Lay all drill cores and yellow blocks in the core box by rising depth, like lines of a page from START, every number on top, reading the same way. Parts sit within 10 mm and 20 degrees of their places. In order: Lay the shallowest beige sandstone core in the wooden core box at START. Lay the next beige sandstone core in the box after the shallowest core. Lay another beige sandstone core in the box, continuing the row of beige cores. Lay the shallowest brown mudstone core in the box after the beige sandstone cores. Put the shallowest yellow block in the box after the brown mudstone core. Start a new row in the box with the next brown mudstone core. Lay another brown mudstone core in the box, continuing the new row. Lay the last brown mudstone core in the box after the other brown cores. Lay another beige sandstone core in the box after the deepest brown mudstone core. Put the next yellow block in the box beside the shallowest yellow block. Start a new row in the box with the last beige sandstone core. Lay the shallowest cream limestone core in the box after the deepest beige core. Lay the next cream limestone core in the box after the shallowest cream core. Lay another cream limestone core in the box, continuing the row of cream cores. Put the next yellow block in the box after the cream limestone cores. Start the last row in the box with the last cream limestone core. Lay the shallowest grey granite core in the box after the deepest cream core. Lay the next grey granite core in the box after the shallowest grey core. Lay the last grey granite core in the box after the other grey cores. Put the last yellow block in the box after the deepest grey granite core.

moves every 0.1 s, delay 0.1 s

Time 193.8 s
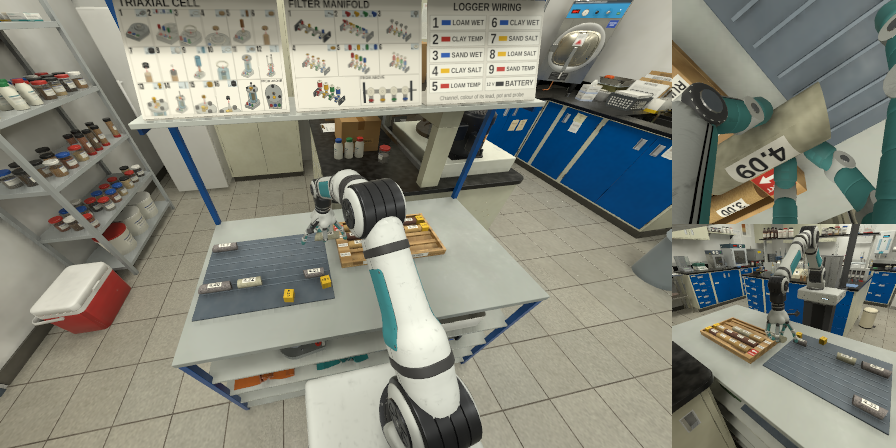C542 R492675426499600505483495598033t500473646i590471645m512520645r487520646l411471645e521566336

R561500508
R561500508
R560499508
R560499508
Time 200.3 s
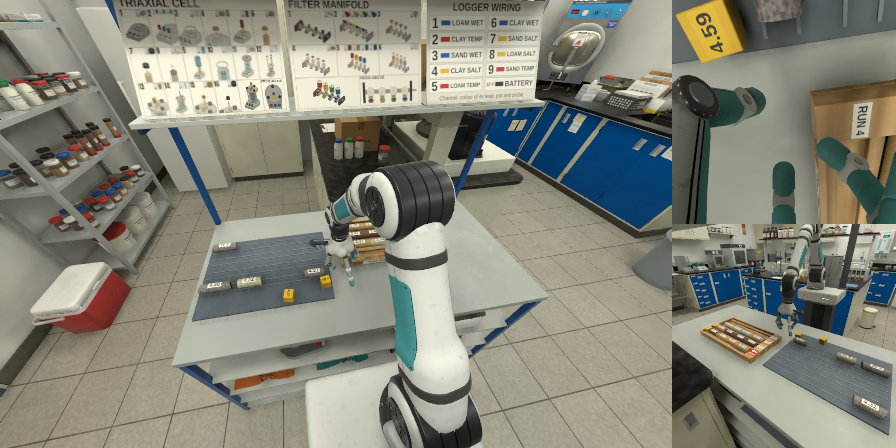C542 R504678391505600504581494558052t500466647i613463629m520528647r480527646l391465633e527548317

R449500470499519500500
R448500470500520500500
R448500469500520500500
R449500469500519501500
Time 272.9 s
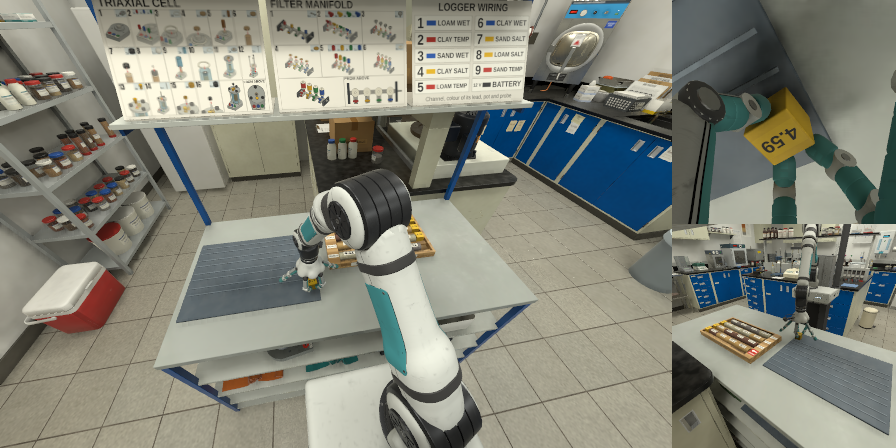C542 R479690376500600500530500405035t500472646i610464632m514520647r486520647l387463629e514552318

Ri494502505m497494497l506502505
Ri494502504r503493497l506502505
Ri494502504l506502505
Ri495501503l506502504
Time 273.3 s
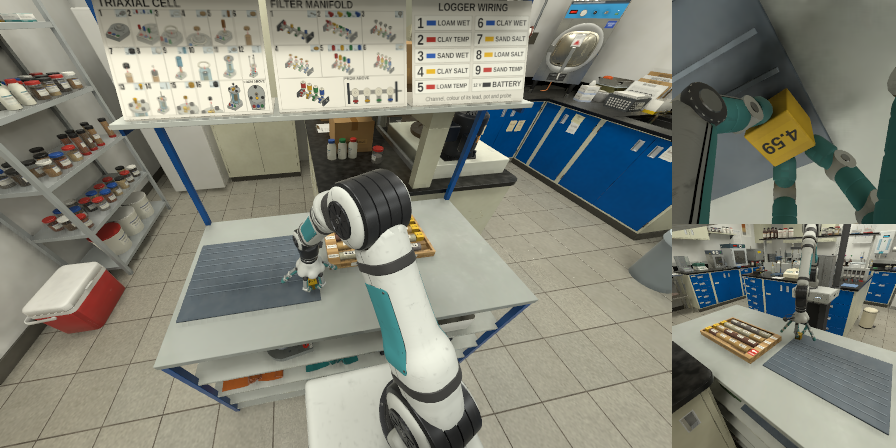C542 R479690376500600500530500405034t500473646i603467637m513520646r487520646l395466636e514552318

R501497499i494502504m498494498l506502504
R501490499i494502504r502493497l506502504
R501480500i495502503l506502504
R503466500500501500500
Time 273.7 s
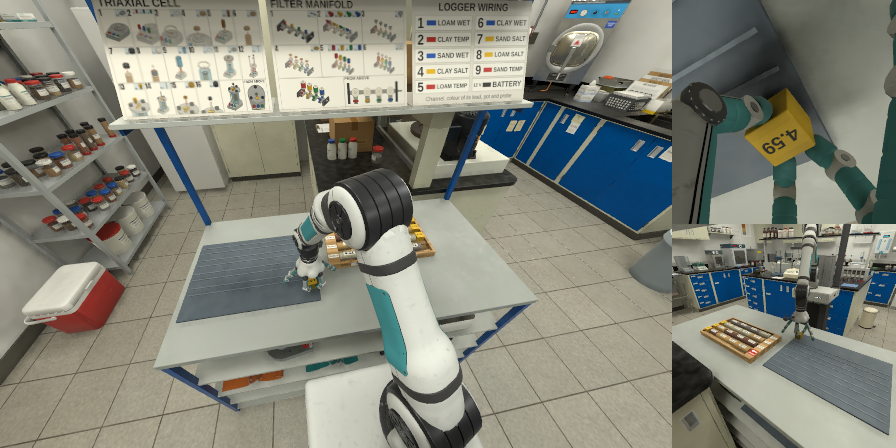C542 R479689376500600500530500405034t500473646i596469642m514520646r487519646l402468641e515551317

R508457502500505500500
R525465509501518501500i498500501m499493497
R544480517502532501500
R555492521501539501500
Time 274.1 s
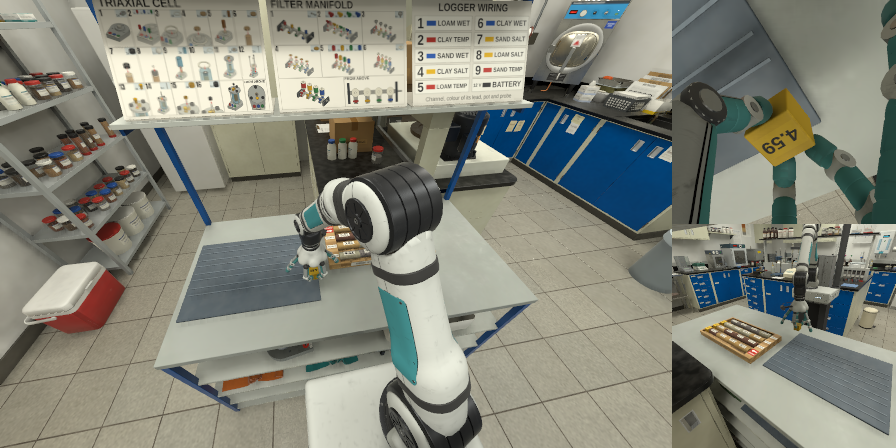C542 R484674379500600501518501402034t500473646i593470644m514519646r486519646l406469644e521545310

R556498522502542501500
R557501521502542501500
R557501521502542501500
R557501522502543502500
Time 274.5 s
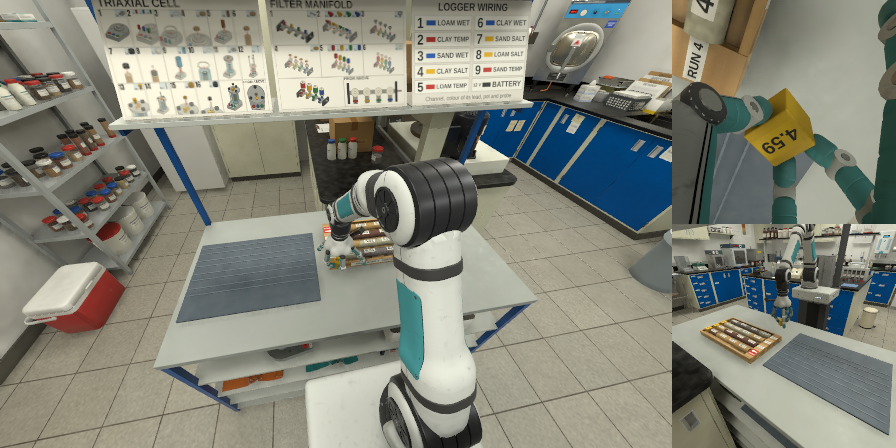C542 R508672388499600504457503410033t500473646i592470644m514519646r486519646l407469644e530544311

R557501522502542502500
R557501522502542502500
R557501522502542503500
R557501522502542503500
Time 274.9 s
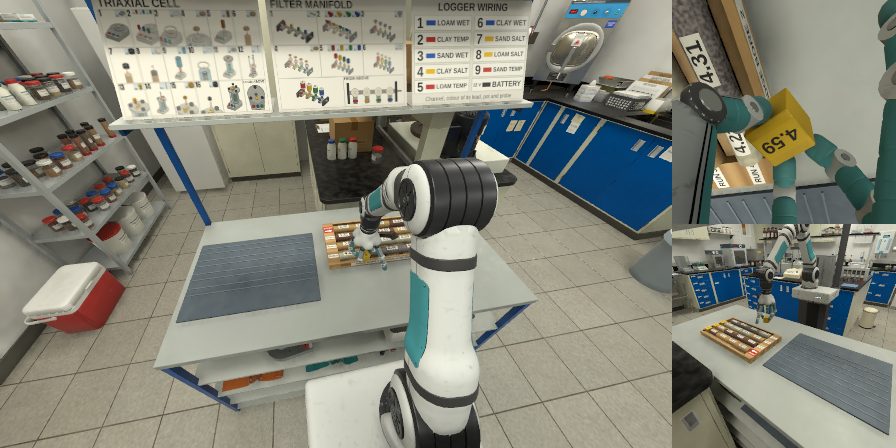C542 R533673398498600507411502455033t500473646i592470644m514519646r487519646l407469644e539545315

R557500522502542503500
R557500522502542504500r501493497
R557501522502542505500
R557501521502542505500
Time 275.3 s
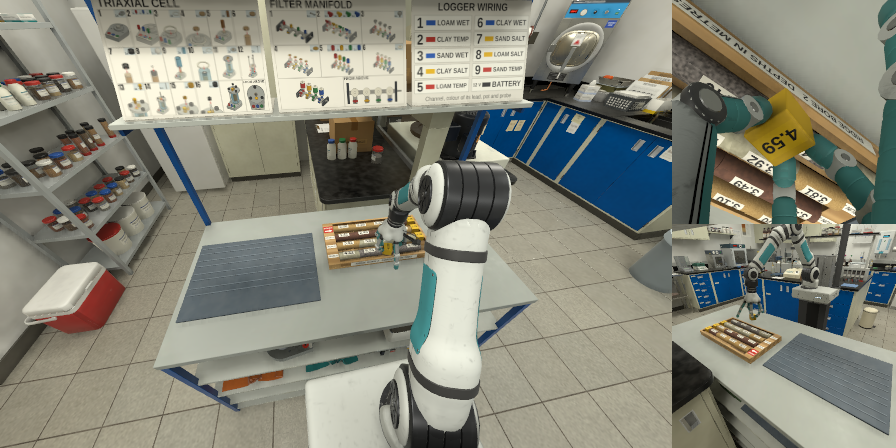C542 R558673408498599511402496519033t500473646i592470644m514519646r486519646l407469644e549549321

R556501521501542505500
R556500522501542505500
R555501522502541505500
R551502519502538505500
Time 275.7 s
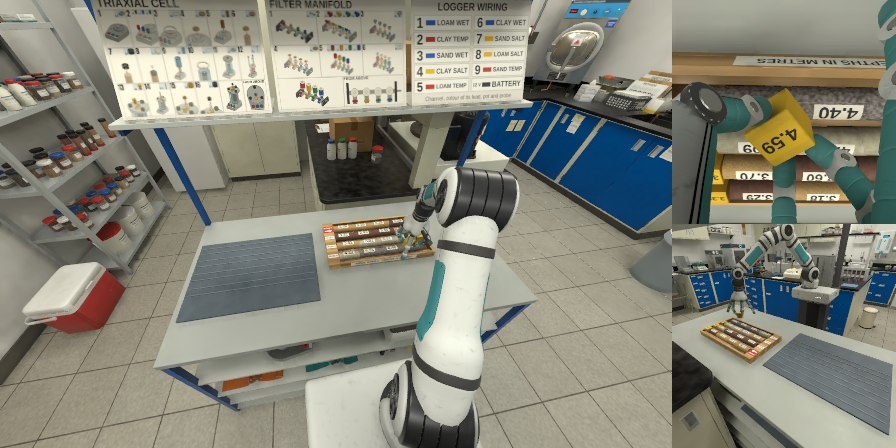C542 R583674418497599514434488574033t500473646i592470644m514519646r486519646l407469644e559557328

R544503516501533505500m500493497r500493497
R532504512501524504500
R520504508501515502500
R509501503501508501500
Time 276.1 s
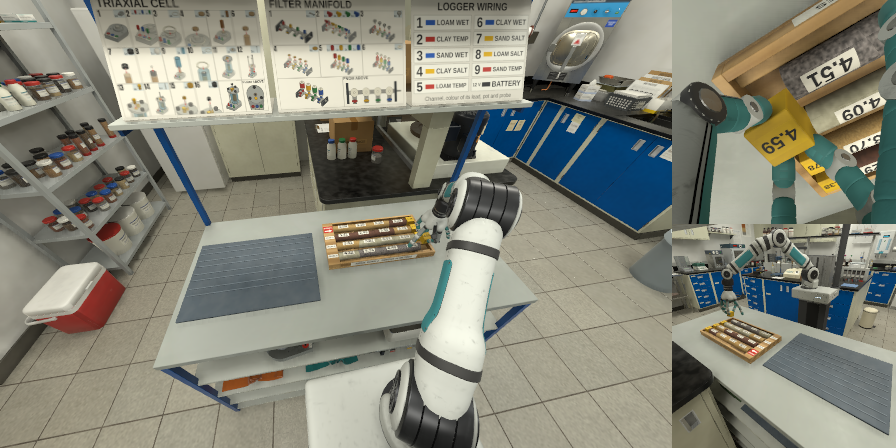C542 R602676426497599516478483596033t500473646i592470644m514519646r486519646l407469644e568565333

R502499500
hold
hold
hold
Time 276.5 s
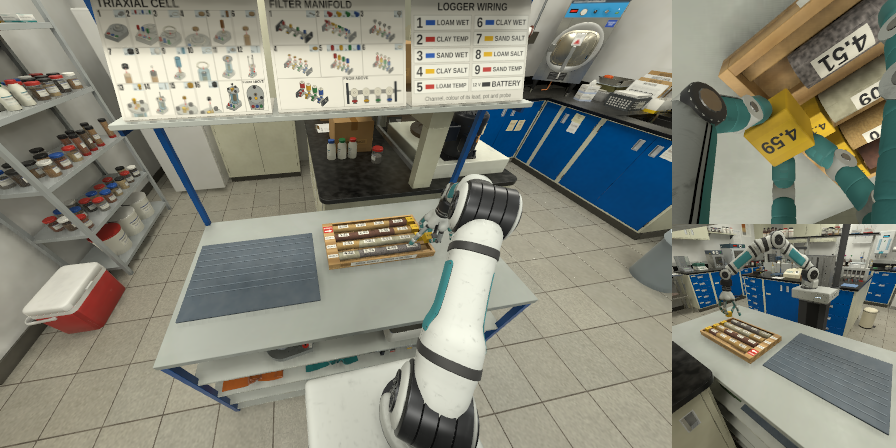C542 R605677427497598517485482597033t500473646i592470644m514519646r486519646l407469644e570567334

hold
R499498499
R498498499
hold
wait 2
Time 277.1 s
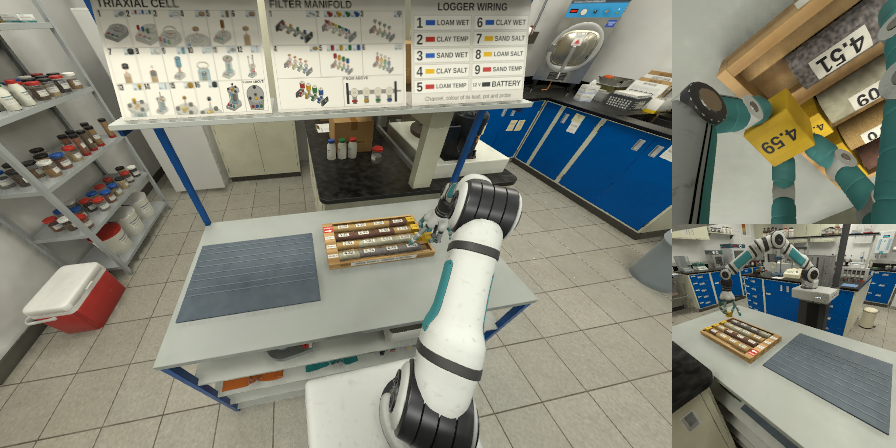C542 R604677427497598517485482597033t500473646i592470644m514519646r486519646l407469644e570567334

R498506498500499499500
R497513497500498499500t500510496m501493498r500493498
R497515498
R499514499
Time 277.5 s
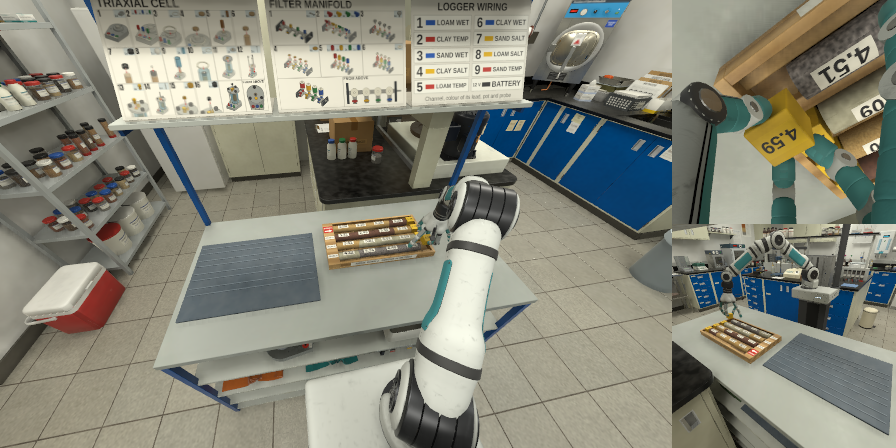C542 R604681426498599517483483597034t500472646i592470644m514519646r486519646l407469644e570567334

R499513499500500500500
R500512499
R500507497
R500503496
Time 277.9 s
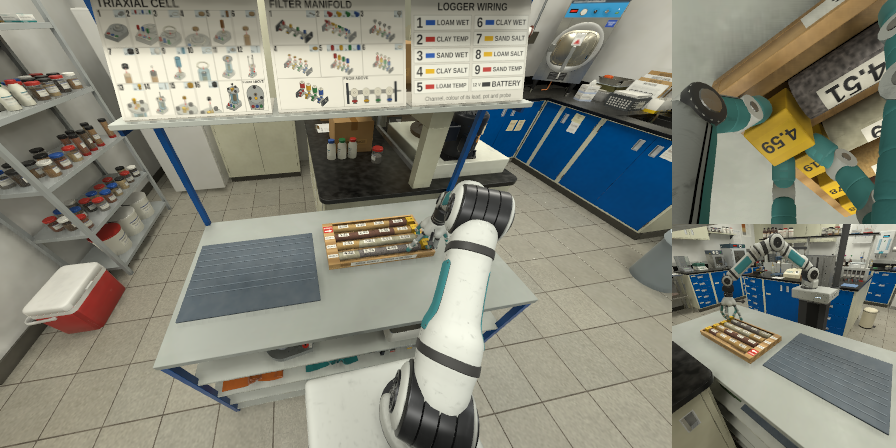C542 R603687426498599517483483597034t500472646i592470644m514519646r486519646l407469644e570570336

R500501497
R500502499499500500500
R500503501496500499500
R499504502492500499500
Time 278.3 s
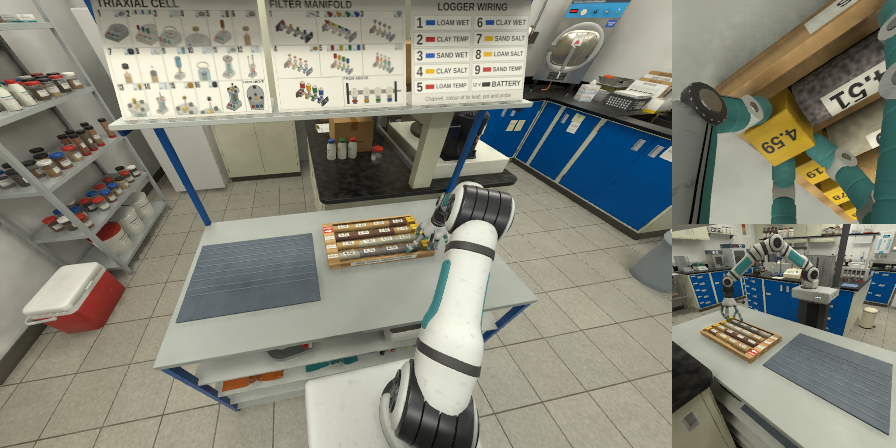C542 R604688426498599516483484597034t500473646i592470644m514519646r486519646l407469644e571571337

R499505503489500498500
R499505503489500498500
R499503501493500499500
hold
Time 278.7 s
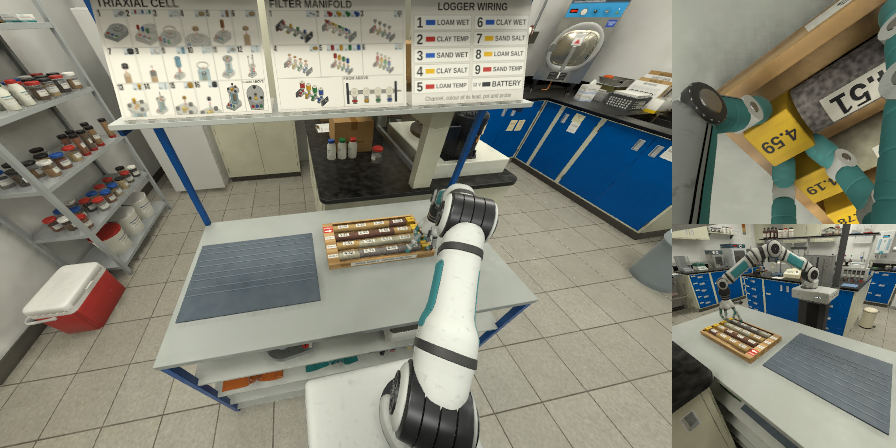C542 R603690427500600501483499599034t500473646i592470644m514519646r486519646l407469644e570579342

hold
Rt500508497m500495499r500495499
R499498499t500503499m500498500r500498500
Rt500499500m501500500r500500499
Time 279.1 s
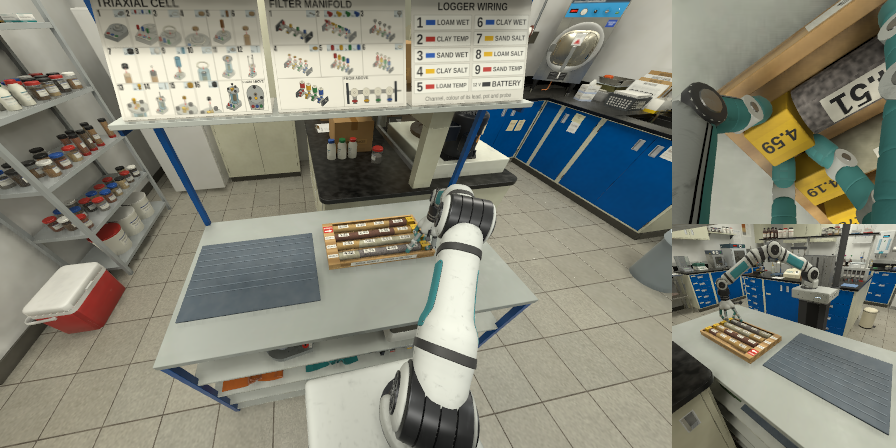C542 R603690427500600500483500599034t500473646i592470644m514519646r486519647l407469644e570580343

R500498500r500500499
R500497500t500499500m501500500r499501500
R500495499m501501499
R499488499t500498499m502503499r497503500
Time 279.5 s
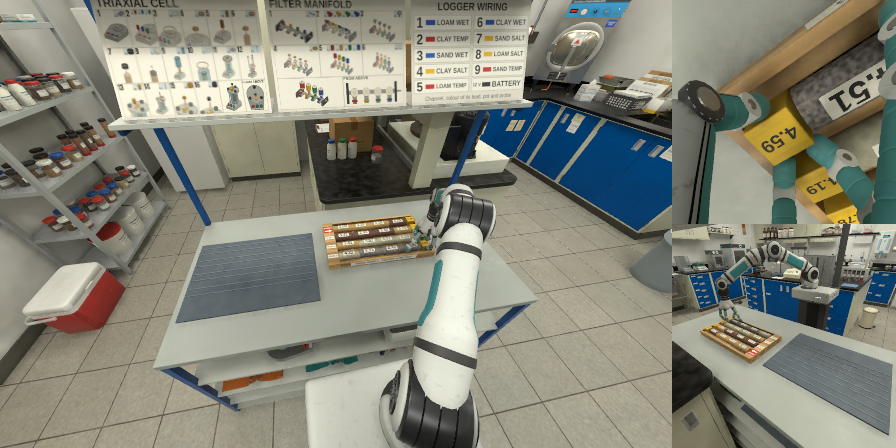C542 R603690427500600500483500599037t500470647i592470644m515520646r486520646l407469644e570580343

R499478498t500496499m503503500
R498465495t500497500i503499499m503503501r498503500l498499499
R496456488i511496493m502503500r498503500l490497493
R490460471t500497500i514496490m503505500r496506500l486496490
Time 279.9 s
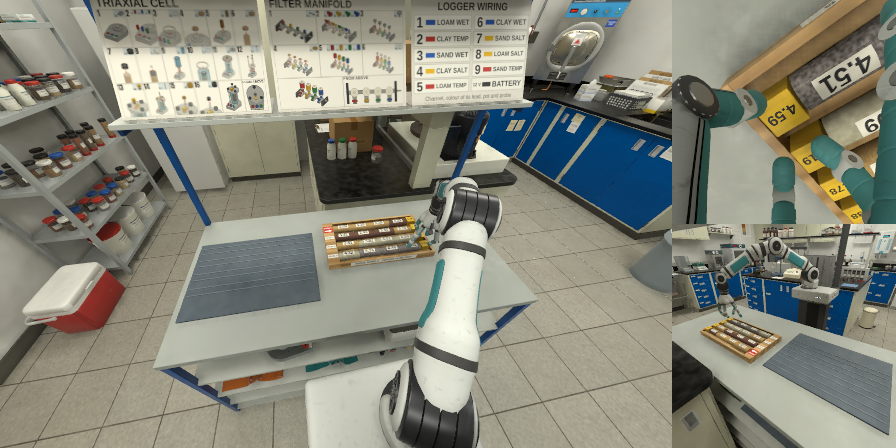C542 R603678426500600500483500599045t500467646i595469643m518523646r483523646l405469643e569575340

R485470454t500493500i511497492m505508500r494508500l487496490
R482477444t500490500m506509500r493509500l490497492
R480481442t500489500i507498495m507510500r493509500l494498495
R480483442t500489500m507510500r493509500l496499497
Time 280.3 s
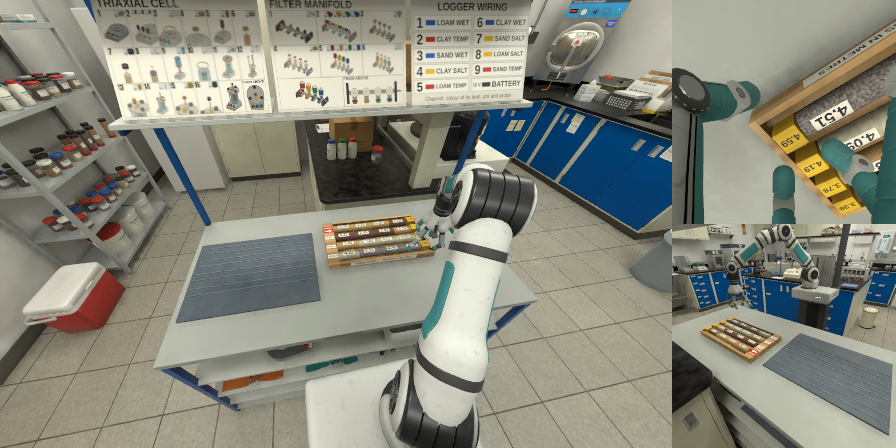C542 R596666406500600501483499599064t500458646i606466635m523532646r477532646l390464632e564556325

R480484443i505498496r495508500l498499498
R482485447i505498495
R484487453
R488490465i503499497l498499498
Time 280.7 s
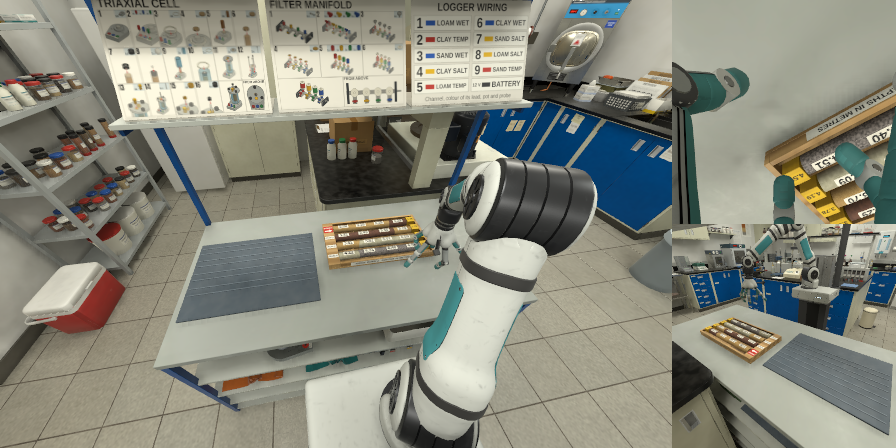C542 R588659383500600501483499599083t500450646i610464631m529540646r471540646l389464631e556541306

R493494477i502499498
R497497489
Ri503499497l499500499
hold
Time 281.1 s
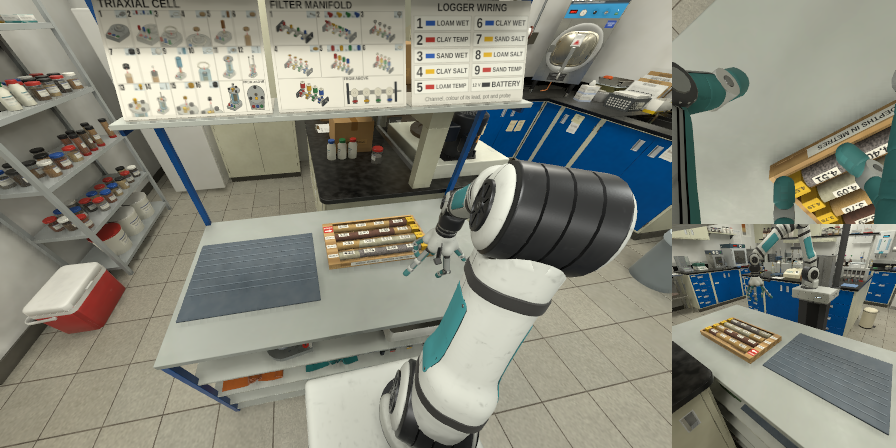C542 R585657374500600501483500599084t500449646i610464631m529540646r471541646l387463629e552537296

hold
hold
hold
hold
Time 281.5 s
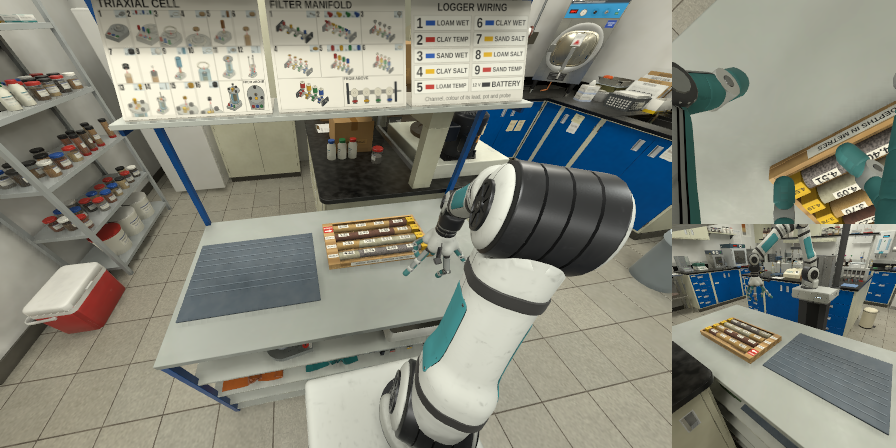C542 R585657374500600500483500599084t500449646i611464631m529540646r471541646l389464631e552537296

R501499499
hold
hold
hold
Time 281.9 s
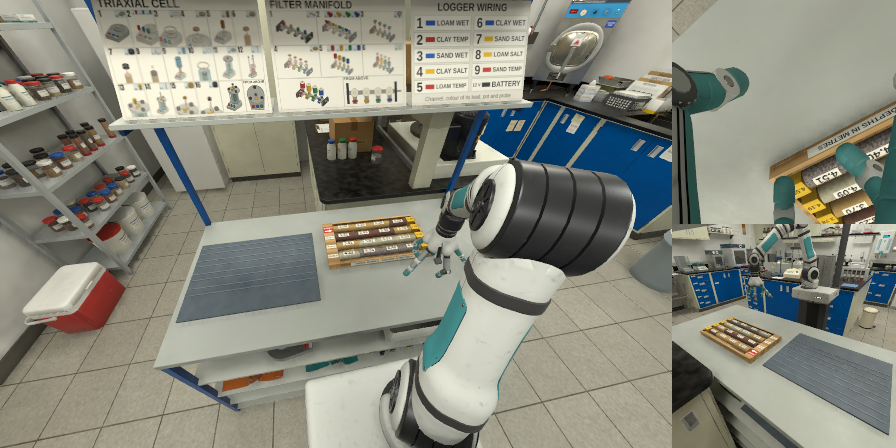C542 R585657374500600500483500599084t500449646i611464631m529540646r471541646l389464631e552537296

done
